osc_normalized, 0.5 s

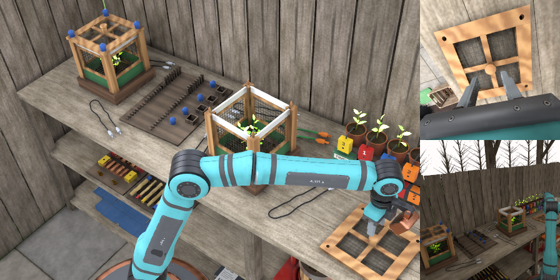R 526 -617 952, 0 0 -100, 100 -7 0, 46. Base. Camera -481 -971 2298, 51 52 -69, 66 -75 -9

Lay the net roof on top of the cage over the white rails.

[0.006, 0.000, -0.135, 0.000, 0.000, 0.000, 0.17, 0.000, 0.000, 0.000]
